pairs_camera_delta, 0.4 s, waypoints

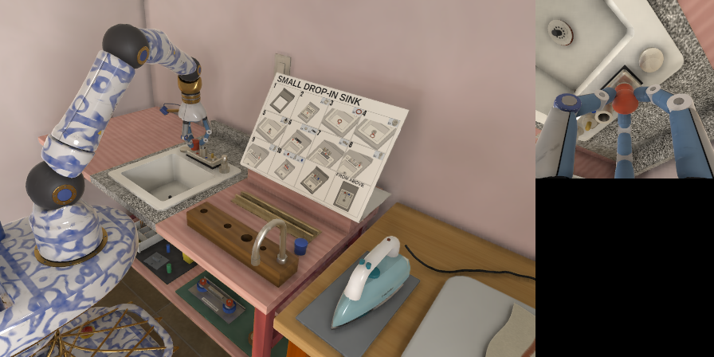R -251 -127 1264, -4 83 56, 43 -49 76, 26, tips 0 -21 146, 19 11 145, -18 10 145. Base. Camera 1340, 6 -86 -51

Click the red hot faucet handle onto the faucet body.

position x=-1 y=+14 z=+8 rotation rx=-0.2 ry=-0.1 rz=+0.1 grip=-15 thumb thumb_x=+0 thumb_y=+22 thumb_z=-12 index index_x=-27 index_y=-15 index_z=-16 middle middle_x=+26 middle_y=-14 middle_z=-16 | base forward=+0 left=+0 turn_left=+0.0
